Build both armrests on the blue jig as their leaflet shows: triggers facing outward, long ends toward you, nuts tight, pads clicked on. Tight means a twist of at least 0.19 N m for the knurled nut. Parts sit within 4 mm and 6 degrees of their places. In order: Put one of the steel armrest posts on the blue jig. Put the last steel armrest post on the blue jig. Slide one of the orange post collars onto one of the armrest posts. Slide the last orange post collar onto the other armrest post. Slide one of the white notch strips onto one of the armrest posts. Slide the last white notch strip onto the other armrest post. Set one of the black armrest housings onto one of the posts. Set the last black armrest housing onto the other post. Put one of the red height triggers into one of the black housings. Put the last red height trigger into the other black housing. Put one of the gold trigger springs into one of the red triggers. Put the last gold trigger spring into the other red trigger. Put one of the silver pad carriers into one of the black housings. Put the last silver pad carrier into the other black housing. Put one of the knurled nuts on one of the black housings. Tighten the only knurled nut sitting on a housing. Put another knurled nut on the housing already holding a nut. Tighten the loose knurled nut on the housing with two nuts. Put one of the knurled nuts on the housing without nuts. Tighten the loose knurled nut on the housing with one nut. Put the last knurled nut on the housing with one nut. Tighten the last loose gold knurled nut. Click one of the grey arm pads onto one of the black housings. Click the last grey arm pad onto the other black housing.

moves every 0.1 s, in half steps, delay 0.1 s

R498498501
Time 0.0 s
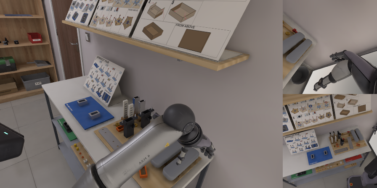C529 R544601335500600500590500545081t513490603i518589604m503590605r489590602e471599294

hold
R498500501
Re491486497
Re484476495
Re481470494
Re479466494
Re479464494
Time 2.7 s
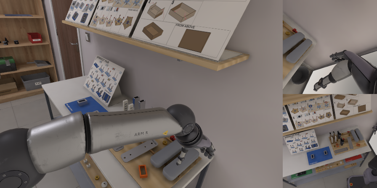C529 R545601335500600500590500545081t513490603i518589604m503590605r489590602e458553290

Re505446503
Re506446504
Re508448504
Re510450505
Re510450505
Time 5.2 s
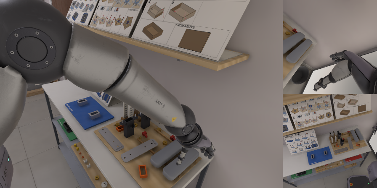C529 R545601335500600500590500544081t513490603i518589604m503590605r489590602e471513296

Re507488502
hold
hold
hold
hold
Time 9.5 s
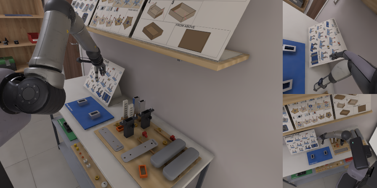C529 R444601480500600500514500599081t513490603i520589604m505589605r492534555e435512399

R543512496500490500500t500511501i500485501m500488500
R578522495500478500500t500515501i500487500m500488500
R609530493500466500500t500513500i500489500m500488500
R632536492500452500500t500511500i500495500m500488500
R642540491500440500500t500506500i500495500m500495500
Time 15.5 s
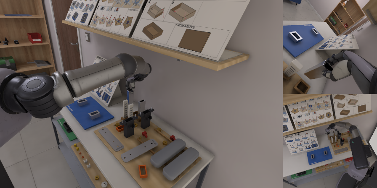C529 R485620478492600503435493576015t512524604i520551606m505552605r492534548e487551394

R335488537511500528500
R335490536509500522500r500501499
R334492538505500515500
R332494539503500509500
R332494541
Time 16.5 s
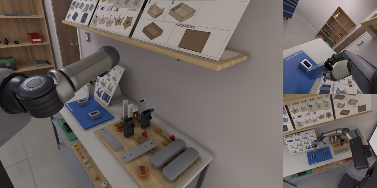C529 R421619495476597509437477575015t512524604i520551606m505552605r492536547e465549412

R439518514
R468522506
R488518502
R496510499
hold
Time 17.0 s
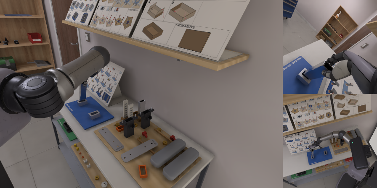C529 R411622497476597509437478575015t512524604i520551606m505552605r492536547e460552415

hold
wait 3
R499496496
hold
hold
R499496498
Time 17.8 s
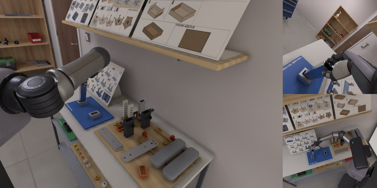C529 R411623497476597509437478575015t512524604i520551606m505552605r492536547e460552415

hold
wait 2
R499496498499502503500
R499496498496506508500
R500498500495508510500
R497504499
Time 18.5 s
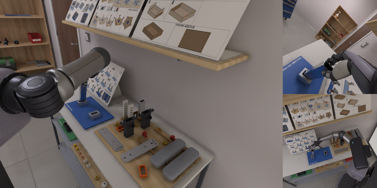C529 R411623497474596508440477576015t512524604i520551606m505552605r492536547e461553415

R497508499
R497510499
R499508498
R501504497
R505500496
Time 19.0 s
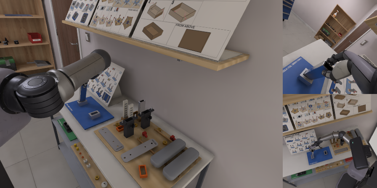C529 R411625497472596508441477577015t512524604i520551606m505552605r492536547e461555415

R508498497
R503498497499500498500
R496498501498500494500
R490498501497500491500
R484496503496500489500
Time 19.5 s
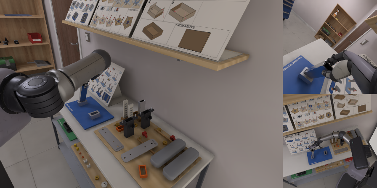C529 R412626498474596507441479577015t512524604i520551606m505552605r492536547e460554416

R482496504496502487500
R482498504496502487500
R483498506496502487500
R483498506496502487500
R482498504496500487500
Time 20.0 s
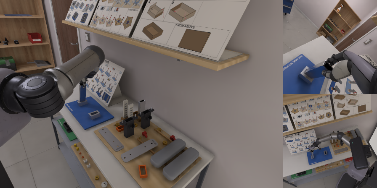C529 R409626499483598504440486579015t512524604i520551606m505552605r492536547e452551418

R482500504496500487500
R482500504496500487500
R482500504496500489500
R482500504496500489500
R484502503496502489500
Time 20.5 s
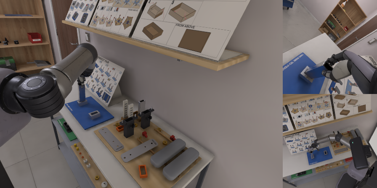C529 R406627500491600501439494579015t512524604i520551606m505552605r492536547e445550419

R484502503496500489500
R486504502
R489506499
R493508498
R497510499
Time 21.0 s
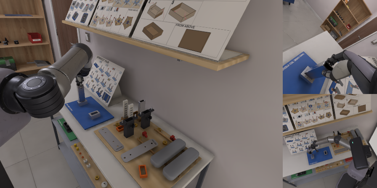C529 R404628500496600499439498579015t512524604i520551606m505552605r492536547e440551420

R497510499
R497512499
R497512499
R499512498
R499510498
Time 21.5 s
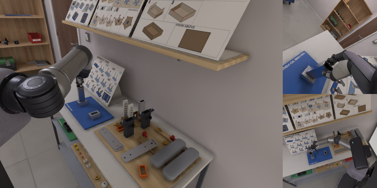C529 R404631501496600499439498579015t512524604i520551606m505552605r492536547e439553421

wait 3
Rt503516495i498492497m500494497
R499502498t501505499i500498499m500498499
Rt500499500i500501500m500501500
R499496498t500497500i500502500m500502500
R499478498t500497500i500503500m500503500
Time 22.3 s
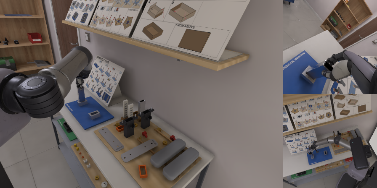C529 R404631501496600499439498579018t512522604i521552606m506553605r492536547e439554421

R503456497t500496500i500505500m500504500
R518446490t500489500i500514500m500512500r500499504
R538448481t500491500r500499505
R575458467t500494500r500500506
R611466455i499502499m500503500r500499505
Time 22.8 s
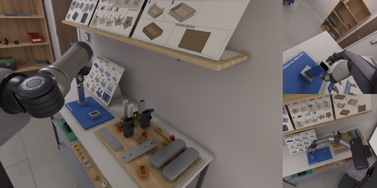C529 R408624499496600499439498579040t512513604i520566606m506565605r492535551e444546418

R640474445r500499504
R656478438499498498500t501500500
R664484435
R666486435
R668490436499498496500
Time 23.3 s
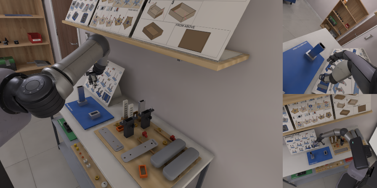C529 R436620489496600499438498579042t513512604i520566605m506566605r492534555e467539407

R668492436499496496500
R669496438501496496500
R669496438
R669498438
R669500438499498498500
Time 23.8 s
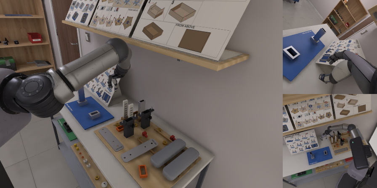C529 R470619476498600500437499578042t513512604i520566605m506566605r492534555e484541393

R670502440499498498500
R666504441499498496500
R645506448
R618510455
R577518471
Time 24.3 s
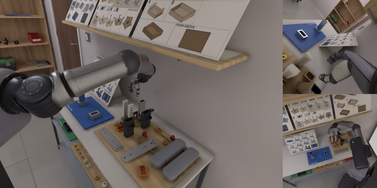C529 R502619465499600500436500577042t513512604i520566605m506566605r492534555e492549386

R541526482
R515522493
R503514497
hold
hold
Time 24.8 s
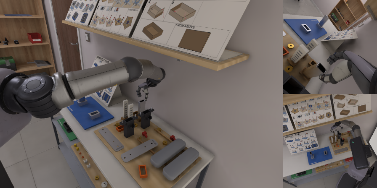C529 R510623462500600499436500577042t513512604i520566605m506566605r492534555e492553387

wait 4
R496498499
hold
hold
hold
R498510501502498499500t500504500i500496500m500496500
R497524503t500505500m500495500
